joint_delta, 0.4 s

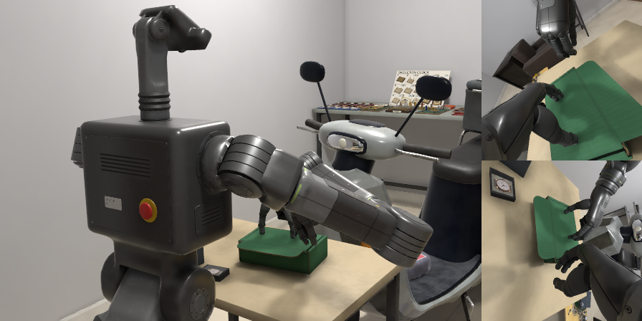R joints 47 48 -55 133 46 -86 12, 375 -159 895, 10 -30 -95, 62 76 -18, 16, tips 15 31 124, 24 62 125, 6 62 125, -10 40 66, -22 39 59. L joints 71 29 -82 92 86 -52 -24, 461 -6 861, 1 -2 -100, -16 99 -2, 82, tips 17 2 125, 23 -94 125, 6 -94 125, -10 -40 66, -21 -39 59. Torso joints 294. Base. Camera -787 -795 1407, 79 58 -22, 58 -81 -4

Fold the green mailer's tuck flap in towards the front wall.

R489378481489489391689500t500500500i500500500m500500500r500500499l500500500 L491504501497502510487496t494496500i500500500m500500500r500500500l500500499 B500500500
